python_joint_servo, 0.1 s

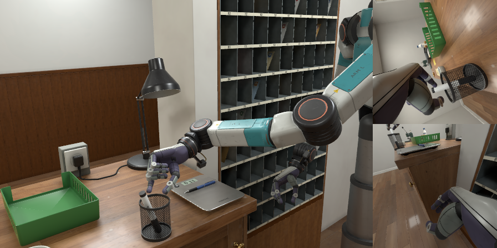R joints -8 37 -50 93 11 -12 73, 264 -55 814, -10 67 -73, 99 0 -14, 30, tips 15 25 122, 21 70 123, 4 71 122, -12 71 120, -28 72 108. L joints 45 22 -53 59 -22 -71 21, 663 342 1037, 3 87 -49, -100 3 0, 10, tips 15 -26 122, 15 -69 123, 7 -34 79, -8 -29 72, -17 -31 63. Torso joints 635. Camera 467 1091 1407, 15 -96 -25, -99 -14 -3
right.servo_j([-0.142, 0.640, -0.873, 1.624, 0.184, -0.211, 1.268])
right.gripper.move(0.030)
right.move_thumb(0.015, 0.025, 0.122)
right.move_index(0.021, 0.070, 0.123)
right.move_middle(0.004, 0.071, 0.122)
right.move_ring(-0.012, 0.071, 0.120)
right.move_little(-0.028, 0.072, 0.108)
left.servo_j([0.787, 0.385, -0.927, 1.025, -0.382, -1.247, 0.368])
left.gripper.move(0.010)
left.move_thumb(0.015, -0.026, 0.122)
left.move_index(0.015, -0.069, 0.123)
left.move_middle(0.007, -0.034, 0.079)
left.move_ring(-0.008, -0.029, 0.072)
left.move_little(-0.017, -0.031, 0.063)
torso.move(0.635)

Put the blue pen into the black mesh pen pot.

right.servo_j([-0.142, 0.640, -0.873, 1.624, 0.184, -0.212, 1.268])
right.move_little(-0.028, 0.073, 0.108)
left.servo_j([0.812, 0.388, -0.951, 1.094, -0.349, -1.324, 0.341])
left.gripper.move(0.011)
left.move_thumb(0.015, -0.025, 0.122)
left.move_middle(0.006, -0.035, 0.083)
left.move_ring(-0.009, -0.030, 0.074)
left.move_little(-0.017, -0.031, 0.068)
